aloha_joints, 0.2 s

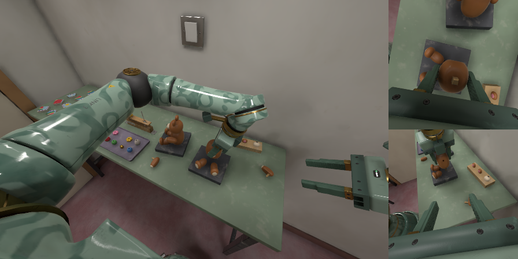R joints 34 37 -9 118 -124 104 -70, 465 -158 157, 15 81 -57, 98 -18 1, 64. L joints 99 18 -96 95 -143 129 121, 486 107 88, 0 34 -94, 100 0 0, 55. Torso joints 258. Base. Head 26 45. Camera 174 36 495, 64 31 -71, 44 -90 0
[1.725, 0.309, -1.683, 1.656, -2.503, 2.243, 2.112, 0.50, 0.593, 0.638, -0.150, 2.064, -2.168, 1.818, -1.225, 0.58, 0.258, 0.000, 0.000, 0.000, 0.453, 0.784]

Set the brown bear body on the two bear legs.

[1.724, 0.310, -1.683, 1.657, -2.503, 2.242, 2.112, 0.41, 0.592, 0.638, -0.150, 2.065, -2.168, 1.818, -1.225, 0.58, 0.258, 0.000, 0.000, 0.000, 0.452, 0.784]
